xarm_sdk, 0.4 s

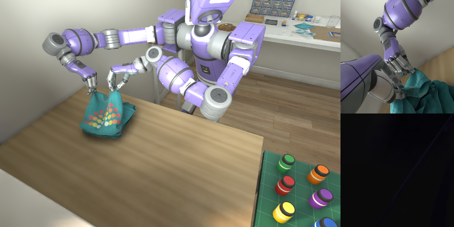R 559 -287 911, 11 8 -99, -39 92 3, 0, tips 13 46 124, 23 56 127, 3 44 123, -13 46 122. L 510 -181 942, 46 -23 -85, -51 72 -47, 0, tips 16 -36 125, 22 -51 126, 9 -51 127, -13 -47 122. Base. Camera 897 420 1404, -58 -45 -67, -61 79 -1
right.set_servo_cartesian([558.9, -286.8, 910.8, 178.1, 7.5, -157.4])
right.set_gripper_position(0)
right.move_thumb(13.3, 45.9, 123.8)
right.move_index(22.7, 55.8, 127.2)
right.move_middle(3.3, 43.7, 122.6)
right.move_ring(-12.7, 46.4, 122.0)
left.set_servo_cartesian([510.1, -181.0, 942.1, -151.2, 12.6, -138.1])
left.set_gripper_position(0)
left.move_thumb(15.8, -36.2, 125.3)
left.move_index(22.0, -50.6, 125.7)
left.move_middle(8.6, -50.6, 126.6)
left.move_ring(-13.0, -46.8, 121.8)
base.move(0.0, 0.0, 0.0)

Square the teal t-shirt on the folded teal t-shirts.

right.set_servo_cartesian([548.7, -291.7, 897.3, 178.3, 8.3, -156.5])
right.move_thumb(19.3, 77.3, 106.6)
right.move_index(18.7, 30.2, 115.5)
right.move_middle(4.6, 40.1, 120.1)
left.set_servo_cartesian([492.9, -181.1, 918.4, -151.9, 12.2, -138.4])
left.move_thumb(19.6, -74.6, 106.0)
left.move_index(18.1, -28.0, 114.2)
left.move_middle(5.5, -37.0, 118.9)
left.move_ring(-13.0, -46.7, 121.8)
base.move(0.1, 0.2, 0.0)
